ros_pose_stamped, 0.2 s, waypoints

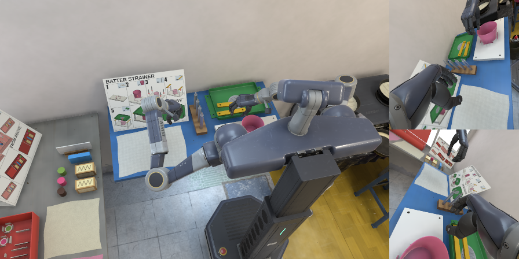R 411 43 182, 5 23 -97, 33 91 23, 36, tips 15 21 125, 23 72 126, 6 72 125, -10 40 66, -22 39 60. L 393 372 253, 0 0 -100, -65 76 0, 36, tips 15 -21 124, 21 -72 125, 4 -72 125, -12 -73 122, -28 -75 109. Base. Camera -474 492 1442, 55 -14 -83, -22 -98 2
right_pose: {position: {x: 0.4108, y: 0.0432, z: 0.1815}, orientation: {x: 0.169, y: 0.978, z: 0.119, w: 0.004}}
right_gripper: {position: 0.0359}
right_thumb: {thumb_x: 0.0151, thumb_y: 0.0214, thumb_z: 0.1247}
right_index: {index_x: 0.0232, index_y: 0.0724, index_z: 0.1256}
right_middle: {middle_x: 0.0062, middle_y: 0.0721, middle_z: 0.1255}
right_ring: {ring_x: -0.0099, ring_y: 0.0404, ring_z: 0.0657}
right_little: {little_x: -0.0216, little_y: 0.0391, little_z: 0.0595}
left_pose: {position: {x: 0.3929, y: 0.3724, z: 0.2528}, orientation: {x: 0.345, y: -0.938, z: 0.000, w: 0.001}}
left_gripper: {position: 0.0361}
left_thumb: {thumb_x: 0.0151, thumb_y: -0.0210, thumb_z: 0.1243}
left_index: {index_x: 0.0209, index_y: -0.0722, index_z: 0.1255}
left_middle: {middle_x: 0.0042, middle_y: -0.0720, middle_z: 0.1251}
left_ring: {ring_x: -0.0124, ring_y: -0.0730, ring_z: 0.1217}
left_little: {little_x: -0.0275, little_y: -0.0751, little_z: 0.1095}
base: {forward: 0.0000, left: 0.0000, turn_left: 0.000}

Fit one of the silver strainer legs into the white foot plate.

right_pose: {position: {x: 0.4254, y: 0.0901, z: 0.1888}, orientation: {x: 0.221, y: 0.971, z: 0.089, w: 0.004}}
right_gripper: {position: 0.0364}
right_thumb: {thumb_x: 0.0149, thumb_y: 0.0214, thumb_z: 0.1248}
right_middle: {middle_x: 0.0062, middle_y: 0.0722, middle_z: 0.1255}
right_ring: {ring_x: -0.0099, ring_y: 0.0404, ring_z: 0.0656}
right_little: {little_x: -0.0213, little_y: 0.0391, little_z: 0.0589}
left_pose: {position: {x: 0.3930, y: 0.3724, z: 0.2525}, orientation: {x: 0.345, y: -0.938, z: 0.000, w: 0.001}}
left_gripper: {position: 0.0356}
left_thumb: {thumb_x: 0.0153, thumb_y: -0.0212, thumb_z: 0.1247}
left_index: {index_x: 0.0209, index_y: -0.0725, index_z: 0.1253}
left_middle: {middle_x: 0.0041, middle_y: -0.0719, middle_z: 0.1249}
left_ring: {ring_x: -0.0124, ring_y: -0.0729, ring_z: 0.1217}
left_little: {little_x: -0.0275, little_y: -0.0749, little_z: 0.1095}
base: {forward: -0.0002, left: 0.0002, turn_left: 0.000}
